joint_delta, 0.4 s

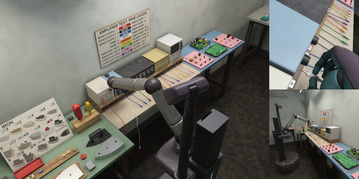R joints -8 40 2 69 -39 69 118, 672 -10 903, 22 7 -97, 0 -100 -7, 0, tips 18 35 107, 19 55 108, 7 45 64, -10 43 57, -22 42 51. Torso joints 547. Base. Camera -466 764 2113, 59 -47 -65, -66 -75 -6

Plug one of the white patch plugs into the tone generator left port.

R502517500470503509490501t500503499i500496498m500500500r500500500l500500500 B500500500
